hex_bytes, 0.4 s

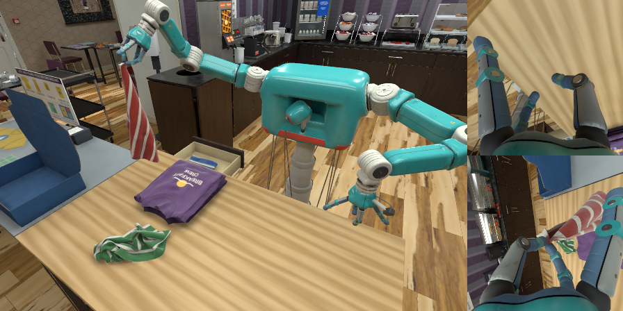R -407 201 965, -61 71 -34, 78 61 -13, 1, tips 0 -5 122, 96 0 108, 0 9 122, -96 0 109. L 389 631 571, 0 100 0, -34 0 -94, 33, tips 0 23 123, 91 0 113, 0 -23 123, -96 0 108. Base. Camera 1590, -1 55 84, 100 2 0

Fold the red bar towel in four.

5519907C678071778CFFF800800800800800800800800800800800800800800800800800800BED800800800800800800800800800800800800800800800
